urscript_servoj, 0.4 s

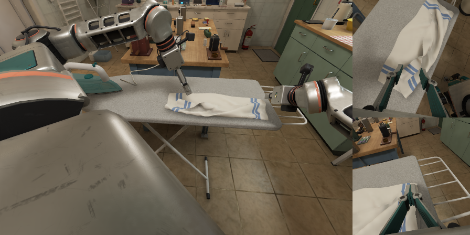R joints 87 -7 -84 56 -138 47 19, 764 213 949, 60 55 -58, 68 -73 0, 0. L joints 110 88 -93 119 -112 91 -24, 505 453 985, 35 -20 -91, -48 -88 0, 49. Torso joints 239. Camera 124 63 1328, 46 55 -69, 77 -64 0
servoj([1.5190, -0.1165, -1.4746, 0.9804, -2.4030, 0.8233, 0.3275]) # right
rq_move(255) # right
servoj([1.9237, 1.5281, -1.6226, 2.0711, -1.9519, 1.5872, -0.4216]) # left
rq_move(167) # left
set_torso([0.239])

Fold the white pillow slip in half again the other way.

servoj([1.5135, -0.1279, -1.4758, 0.9685, -2.4302, 0.8195, 0.3569]) # right
servoj([1.9069, 1.5810, -1.6217, 2.1144, -1.9666, 1.6114, -0.4305]) # left
